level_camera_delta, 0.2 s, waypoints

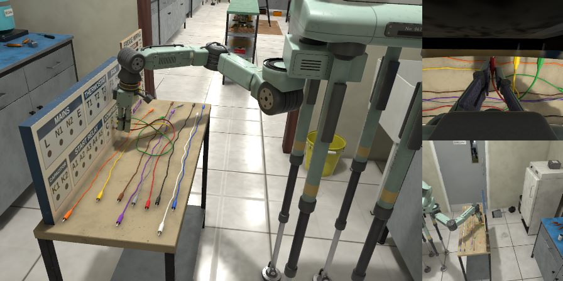R -285 555 1074, -17 99 2, 9 0 100, 10. Base. Camera 1410, 2 49 87, 100 -4 0

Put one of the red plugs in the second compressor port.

R495500501500500500490 B500500500
